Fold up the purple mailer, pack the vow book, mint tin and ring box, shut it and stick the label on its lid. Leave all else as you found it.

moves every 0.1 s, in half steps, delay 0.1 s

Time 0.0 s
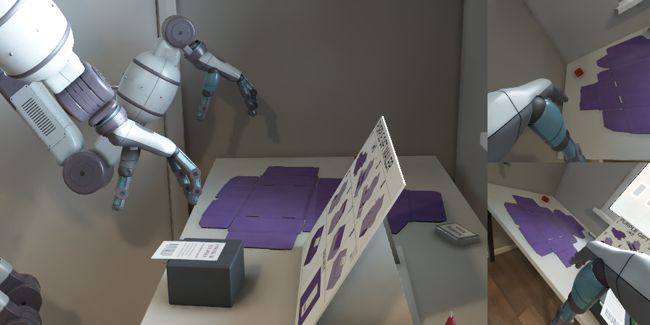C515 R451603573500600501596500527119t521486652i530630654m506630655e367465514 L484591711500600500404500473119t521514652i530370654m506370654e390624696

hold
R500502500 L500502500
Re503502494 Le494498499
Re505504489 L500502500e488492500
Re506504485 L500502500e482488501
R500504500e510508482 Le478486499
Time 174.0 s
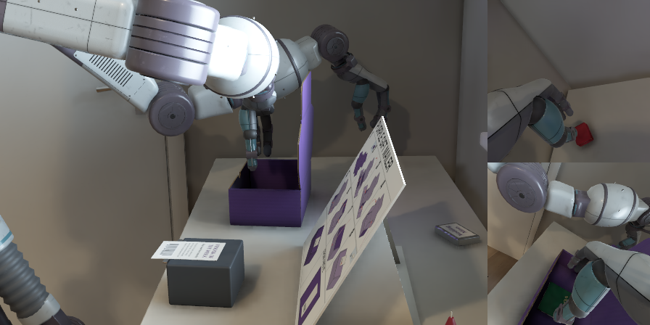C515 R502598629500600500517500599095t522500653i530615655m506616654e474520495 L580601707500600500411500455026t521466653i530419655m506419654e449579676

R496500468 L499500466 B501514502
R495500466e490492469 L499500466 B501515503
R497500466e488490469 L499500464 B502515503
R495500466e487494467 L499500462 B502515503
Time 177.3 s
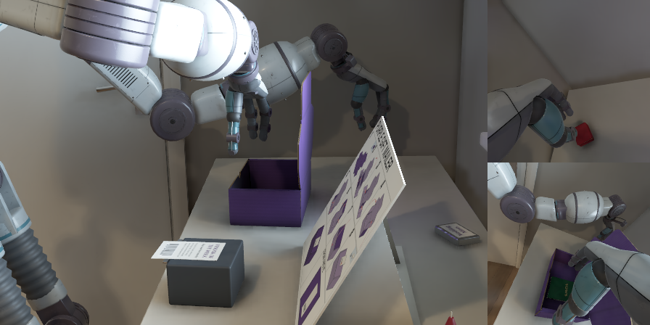C515 R495584613493600504543499590108t522494653i530623655m506622654e454510480 L579601707500600500411500455026t521466653i530419655m506419654e449586691

R487422425504546514500e427466438
R500416427502552514500e434462449
R510418430502554514500e446460461
R526426438500556512500
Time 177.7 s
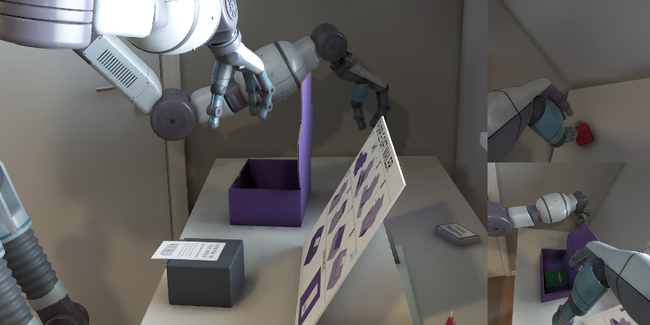C515 R492566597487599511571501570109t522494653i530623655m506622654e438502466 L580600708500600500411500455026t521466653i530419655m506419654e449586691

R541430446497556510500
R556436456497556508500
R567448462497556506500
R578460469495556507500e536472523
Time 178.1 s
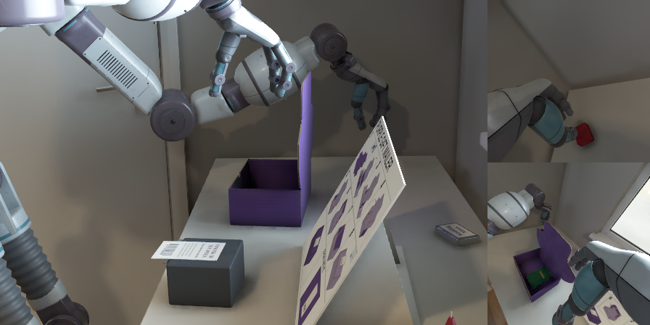C515 R500551585486597518594508534109t522494653i530623655m506622654e432496462 L579601708500600500411500455026t521466653i530419655m506419654e449587691

R587466476495556505500e552472537
R599480484492556503500e563478544
R608496489492556501500e572488554
R612504494494554499500e575492562
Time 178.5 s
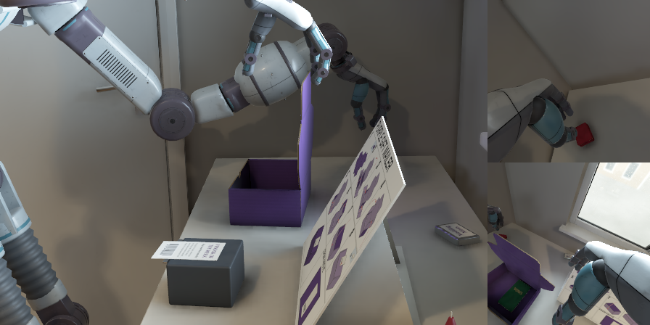C515 R518544580489597520599512493109t522494653i530623655m506622654e441491468 L579601707500600500411500455026t521466653i530419655m506419654e449586691

R611514499494552497500e576496566
R607528501494548497500e575504570
R607534501493544495500e571510573
R605538503495542493500e565514576
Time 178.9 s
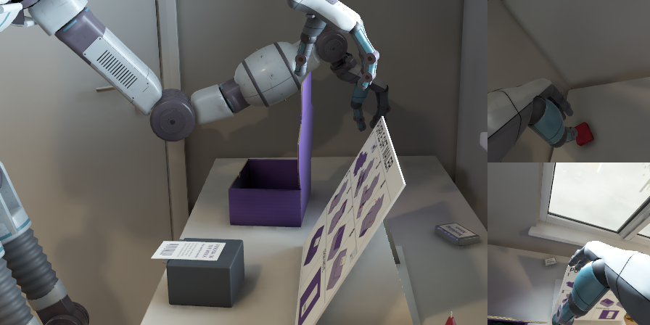C515 R542547578497598520589511455109t522494653i530623655m506622654e456490482 L579601708500600500411500455026t521466653i530419655m506419654e449587691

R602548506495542493500e563520578
R600552506495540493500e560524580
R596560507497536492500e556530583
R594562505497534492500e550534582
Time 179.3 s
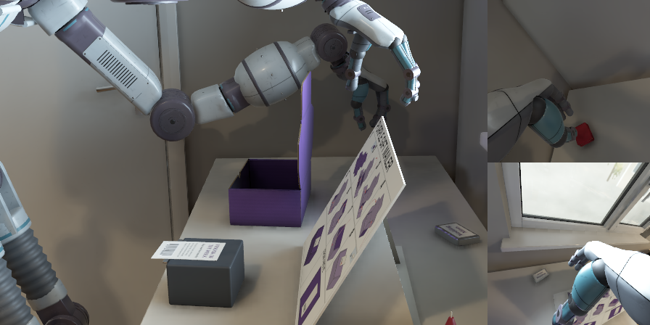C515 R564555579507598517571507430109t522494653i530623655m506622654e469494498 L579601707500600501411500455026t521466653i530419655m506419654e449587691

R592566505497534490500e546538586
R588574506497534490500e543544591
R588572506499532490500e540544595
R584576506499530490500e535546602
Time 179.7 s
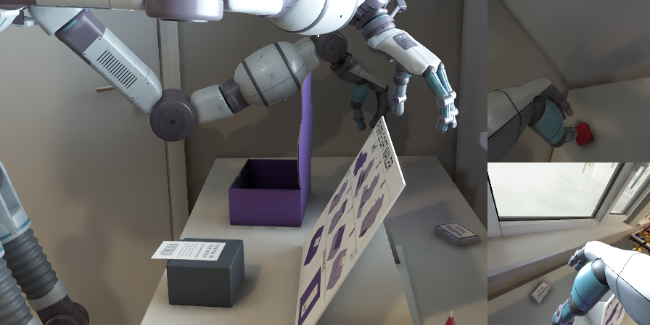C515 R584569579516598513551503414109t522494653i530623655m506622654e479502516 L579601707500600501411500455026t521466653i530419655m506419654e449587691

R577580505499528490500e531550607
R557590506497522492500e521554594
R533606505497512494500e510560571
R513614504e501562550
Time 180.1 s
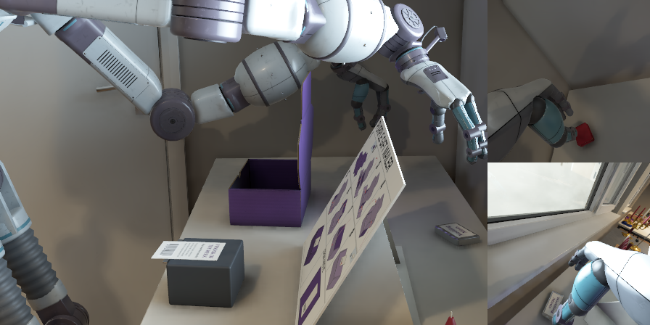C515 R601585579523597509532501405109t522494653i530623655m506622654e485512537 L579601708500600500411500455026t521466653i530419655m506419654e449586691

R504604501e495556539
R498584502500500498500e494546529
R497560505e497534521
R499530504
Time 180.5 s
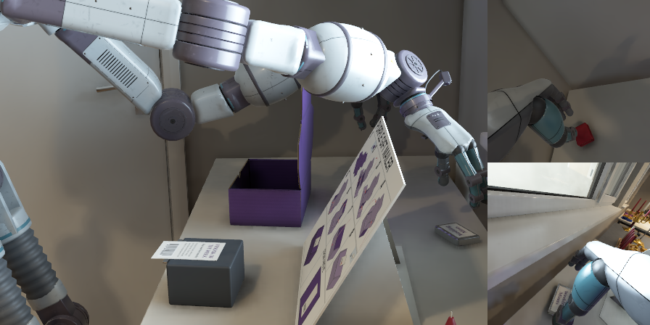C515 R603607579524597508530500405108t522494653i530623655m506622654e485523545 L579601707500600500411500455026t521466653i530419655m506419654e449586691

hold
hold
hold
hold
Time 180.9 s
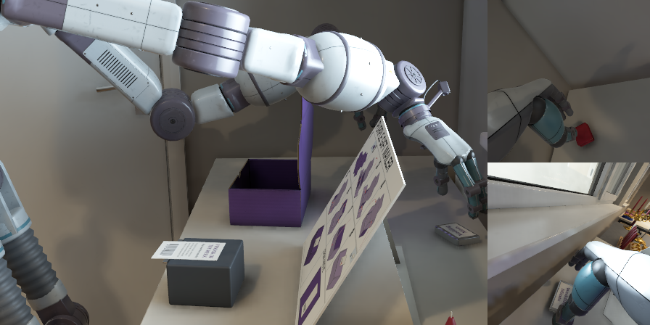C515 R603610580525597508530500405109t522494653i530623655m506622654e485525547 L579601708500600500411500455026t521466653i530419655m506419654e449586691

hold
R502520502t500503500i500496500m500496500
R505540503t500505500i500495500m500495500
R505554503i500495500m500495500
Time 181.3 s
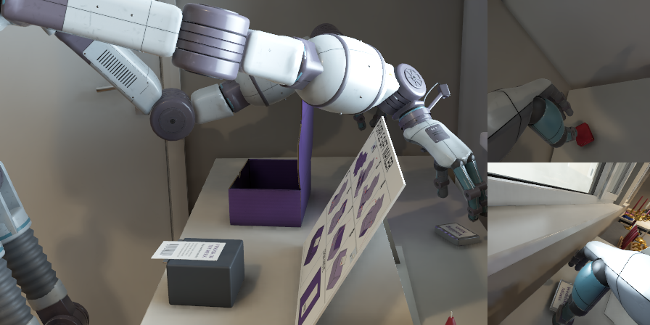C515 R603613580524597508530500405104t522495653i530620655m506620654e484526548 L579601707500600500411500455026t521466653i530419655m506419654e449586691

R506548503t500501500i500499500m500499500
R503540504500498500500t500505500i500496500m500497500
R500528500t499500500i500499500m500499500
R500520500t500505500i500496500m500497500
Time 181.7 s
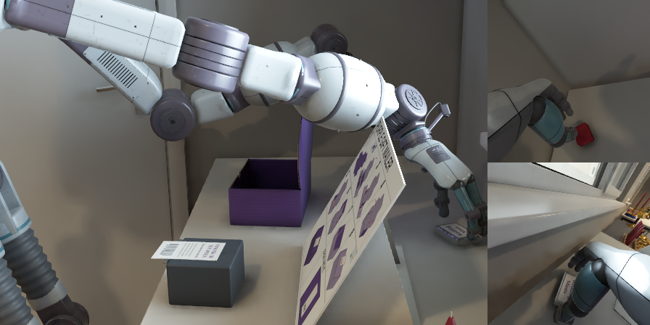C515 R604623581524597508531500405095t522500654i530615655m506616654e483533555 L579601708500600500411500455026t521466653i530419655m506419654e449586691

R500518500t500499500i500501500m499500500
R500514500
Rm500501500
hold
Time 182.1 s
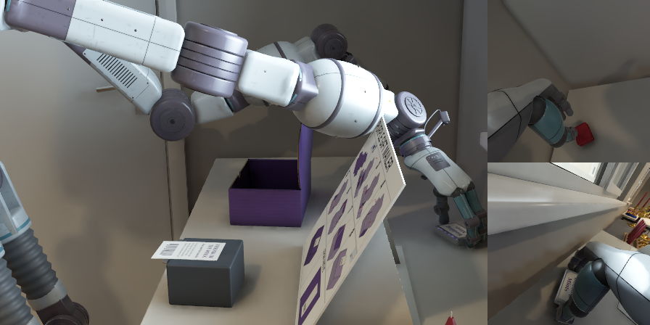C515 R604626581524597508531500405095t521500654i530616655m505616654e483535557 L579601708500600500411500455026t521466653i530419655m506419654e449586691

R500500500
Rt500501500i500498500m500498501
Rt500504500i500495500m500494500
Rt500507500i500492500m500491500
Rt500510500i500490500m500489500
Rt500510500i500495500m500495500
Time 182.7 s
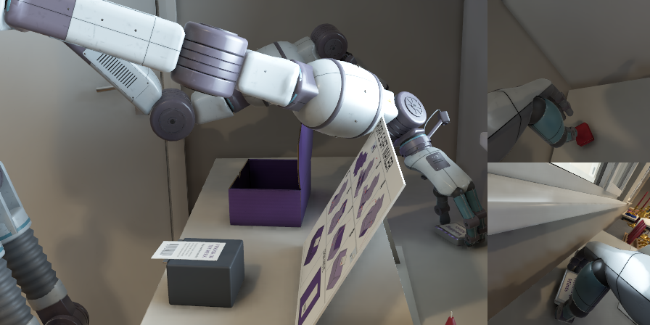C515 R604626581524597508531500405084t522505654i530609655m506609654e483535557 L579601708500600500411500455026t521466653i530419655m506419654e449586691

Rt500499500i500499500m499500500
Rt500504500i500497500m500499500
Rt500510500i500493500m500497499
Rt500515500i500491500m500495499
hold
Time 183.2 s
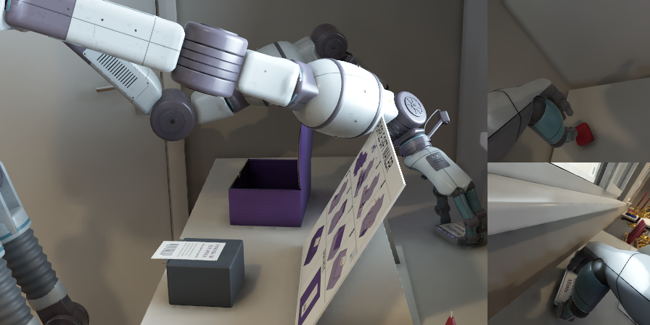C515 R604626581524597508531500405080t521507653i530607655m506608654e483535557 L579601708500600500411500455026t521466653i530419655m506419654e449586691

R500498500t501515500i500490500m500494500
R500484500
R500462500e507474477
R502432498e511456464
R500412500500500500500e510448456
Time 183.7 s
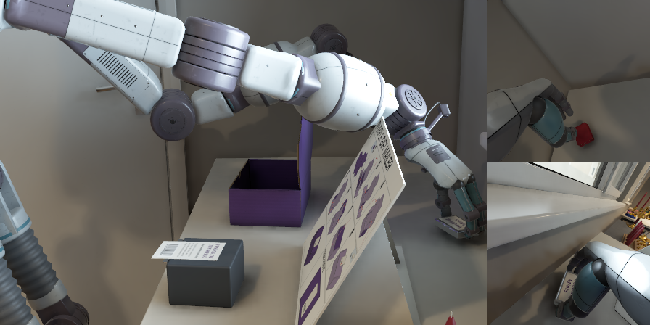C515 R604620581525597508531500405080t522507653i530607655m506607654e483533554 L580601708500600500411500455026t521466653i530419655m506419654e449586691

R498398500e508444454
R496390501e506440455
R482390503500492502500e501438437
R464398505502486502500e493442418
